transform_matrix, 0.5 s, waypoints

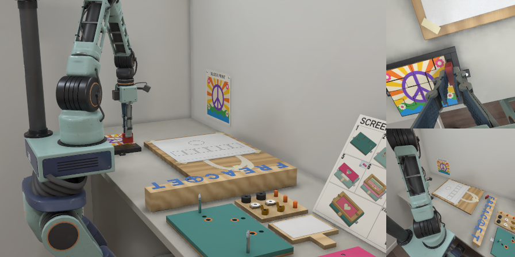R 284 356 82, 0 1 -100, 0 -100 -1, 13. Base. Camera -308 -1561 586, 40 88 -24, 91 -42 -1
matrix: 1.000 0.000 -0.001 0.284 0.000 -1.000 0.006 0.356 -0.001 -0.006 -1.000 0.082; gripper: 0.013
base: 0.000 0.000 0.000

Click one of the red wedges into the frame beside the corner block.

matrix: 1.000 0.000 -0.001 0.284 0.000 -1.000 0.006 0.356 -0.001 -0.006 -1.000 0.070; gripper: 0.000
